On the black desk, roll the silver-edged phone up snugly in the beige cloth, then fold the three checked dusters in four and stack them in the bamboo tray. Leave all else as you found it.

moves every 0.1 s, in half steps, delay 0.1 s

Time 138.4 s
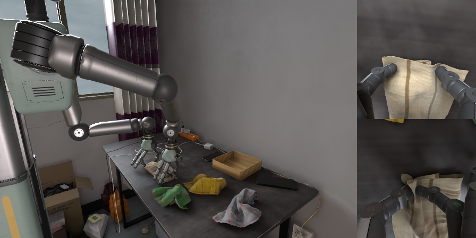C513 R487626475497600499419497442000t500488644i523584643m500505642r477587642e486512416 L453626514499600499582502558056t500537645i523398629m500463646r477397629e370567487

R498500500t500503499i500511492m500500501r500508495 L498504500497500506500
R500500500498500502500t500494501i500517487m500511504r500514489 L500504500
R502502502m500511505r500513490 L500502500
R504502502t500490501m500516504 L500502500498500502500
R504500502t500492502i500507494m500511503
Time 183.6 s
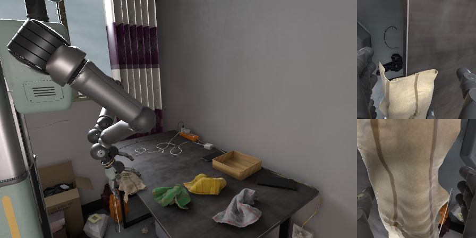C513 R430635471539588526426547452121t500430645i523569647m500569647r477569647e465539421 L413626501539588526574453548121t500570645i523431647m500431647r477431647e400519554

R512488501t500505500i500496500m500495500r500495500 Lt500494500i500506500m500506500r500506500
R508482497i500496500r500495500 L497498494t500493499i500508499m500508499r500509499
R501478492t500501500i500501500m500501500r500501500 L493500487t500496500i500499500m500499500r500501500
R495478487t500502501i500499500m500499500r500499500 L492502485t500491502i500503501m500503501r500504501
R494478483t500499500 L490502483t500502500i500502500m500501500r500501500
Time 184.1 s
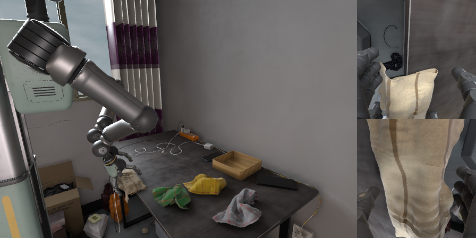C513 R432630470539588526426547452114t500434645i523566647m500565647r477565647e466539418 L412626500540588526573453549109t500563646i523436647m500436647r477438647e400520553

R498482480500500500500t500503500i500495500m500494500r500494500 L492502481t500500499i500507499m500507499r500506499
R504486478t500506500i500493500m500492500r500492500 L498500482t500498498i500508499m500508499r500508499
R509490475t500509500i500491500m500490500r500490500 L502500486t500493499i500510500m500510500r500510500
R509494475t500509500i500490500m500489500r500489500 L501498488t500490499i500505500m500504500r500505500
R511496475t500508500i500490500m500496500r500495500 L501498488t500491500i500505500m500505500r500504500
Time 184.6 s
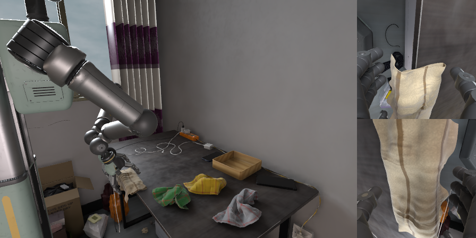C513 R433627465539588526426547451098t500440645i523557647m500556647r477555647e468540412 L412626496540588526573453549093t500558645i523447647m500447647r477448647e397524552

R511496475t500507500i500496500m500496500r500495500 L501498488t500501500i500501500m500501500
R511496475t500506500i500497500m500497500 L503498490t500495501i500505500m500506500r500506500
R511498475t500498500i500500499r500497500 L503498490t500501500i500502500m500502500r500501500
R511498475m500499500r500499500 L503498490t500497500
R511498475t500500499i500499500m500499500 L501498490t500495500i500502500m500502500r500501500
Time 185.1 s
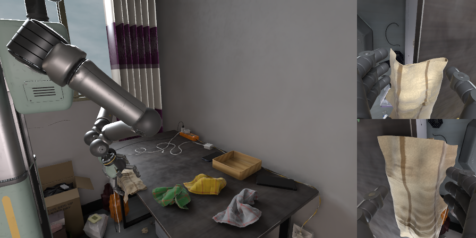C513 R436626458539588526426547451087t500445646i523550646m500550647r477549647e472538408 L413626494540588526573453549084t500553646i523451647m500451647r477452647e394527552

R511498475r500499500 L501498492t500487500i500506500m500506500r500506500
R511496475t500506500i500497500m500497500r500497500 L501498494t500498500i500499500m500499500r500499500
R511498475t500502500i500499500m500499500r500499500 L501498494i500498500m500498500
R510498479t500503500i500499500m500499500 L501498494
R508500481t500501500i500501500m500501500r500501500 L500498496t500503499
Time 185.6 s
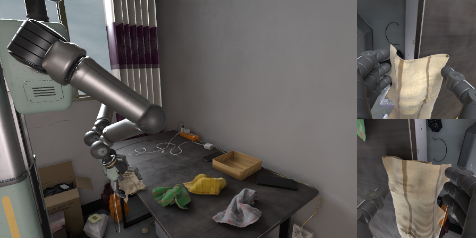C513 R440626452539588526426547451082t500448645i523548647m500548647r477548647e477534405 L413626492540588526573453549079t500548646i523452647m500452647r477452647e393529552

R506498485 L500498496
R503498490r500501500
hold
hold
hold
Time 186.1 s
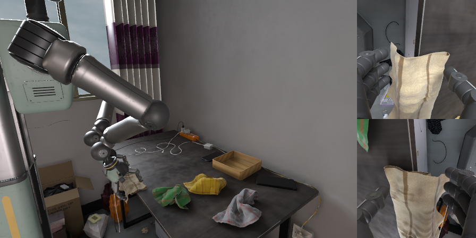C513 R441626450539588526426547451082t500449645i523549647m500549647r477548647e479532404 L413626492540588526573453549081t500551645i523451647m500451647r477451647e392529552

hold
hold
R498498500
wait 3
R504500502 L504500502
R507502505 L507502505500500502500
R511502507 L511502507
R511500509 L511502509
